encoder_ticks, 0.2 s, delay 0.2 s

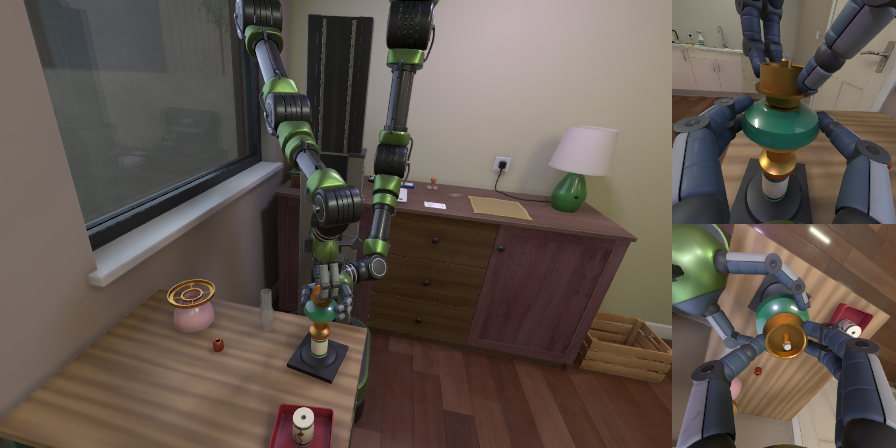R joints -33 45 30 2 -111 5, 550 83 971, 6 2 -100, 88 47 7, 35, tips 0 -25 144, 12 27 146, -12 27 146. L joints -6 1 44 126 -60 -55, 548 82 920, 98 -19 0, -19 -98 1, 68, tips 0 42 145, 12 -41 146, -12 -45 147. Torso joints 820. Base. Camera 1175 179 1420, -91 -11 -41, -14 99 6
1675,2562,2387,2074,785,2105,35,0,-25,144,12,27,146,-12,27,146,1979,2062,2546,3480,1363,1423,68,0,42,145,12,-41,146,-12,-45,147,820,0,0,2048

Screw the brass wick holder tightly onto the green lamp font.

1723,2468,2560,2380,874,2672,20,0,10,126,12,-4,134,-12,-5,133,1979,2059,2550,3478,1365,1421,53,0,1,131,12,-8,138,-12,-7,138,820,0,0,2048
